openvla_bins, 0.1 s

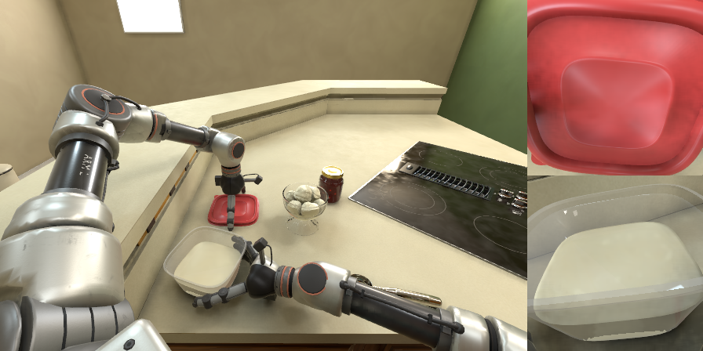R -102 220 558, -92 0 39, 35 -40 85, 126, tips 0 -88 137, 23 86 139, 0 86 139, -23 86 139. L -100 115 820, 0 85 53, -1 53 -85, 126, tips 0 99 129, 23 -96 132, 0 -96 132, -23 -96 132. Base. Camera 1425, 0 -87 -50

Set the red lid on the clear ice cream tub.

128 128 128 128 128 128 255 128 128 128 128 128 128 128 128 128 128 128 128 128 128 128 128 128 128 255 128 123 132 128 132 131 128 132 131 128 132 131 128 128 128
